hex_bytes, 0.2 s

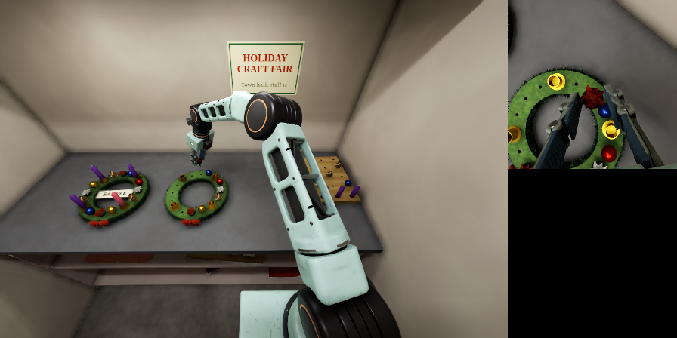R -257 591 640, -29 94 19, 55 0 84, 38. Base. Camera 726, 0 72 70, 100 0 0

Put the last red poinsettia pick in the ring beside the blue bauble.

8377C68298057F77E6C87800800800
